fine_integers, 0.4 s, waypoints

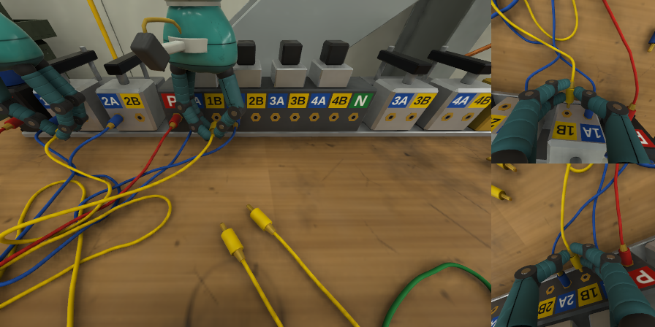R 434 54 53, -1 0 -100, 38 93 0, 5, tips 0 -12 143, 12 3 146, -12 17 145. L 437 304 54, -1 0 -100, -9 100 0, 6, tips 0 9 143, 12 -12 147, -12 -17 145. Base. Head 0 43. Camera 191 0 203, 73 0 -68, 0 -100 0
43403,5360,5299,-6046,-30766,-28,540,0,-1213,14336,1151,348,14597,-1152,1727,14540,43696,30386,5360,1476,-31317,-28,597,0,860,14334,1152,-1168,14687,-1151,-1726,14503,0,0,0,6,7508

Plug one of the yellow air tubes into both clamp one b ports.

43750,5388,5384,-6073,-30894,-70,0,0,1084,13106,1152,-1615,13482,-1152,-68,13790,44117,30311,5345,1473,-31195,-31,0,0,-1535,12937,1151,1228,13500,-1152,187,13732,3,0,-1,19,7496
